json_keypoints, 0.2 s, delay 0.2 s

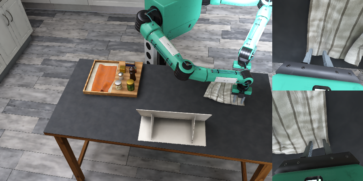R 661 52 13, 1 -1 -100, 77 64 0, 36. L 512 225 13, 0 0 -100, -76 -65 0, 36. Base. Camera 1254 -1044 1363, -58 34 -74, 56 82 -6
{"right": {"points": [659.3, 52.4, 133.2, 639.2, 33.8, 13.1, 681.8, 69.6, 13.4]}, "left": {"points": [511.9, 225.3, 133.3, 491.0, 207.2, 13.2, 533.5, 243.3, 13.3]}, "base": [0.0, 0.0, 0.000]}

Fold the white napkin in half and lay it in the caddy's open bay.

{"right": {"points": [658.8, 51.3, 131.2, 641.9, 35.2, 11.1, 677.8, 65.4, 11.2]}, "left": {"points": [510.6, 225.3, 130.2, 492.6, 210.2, 10.2, 528.5, 240.8, 10.3]}, "base": [0.1, 0.1, 0.000]}
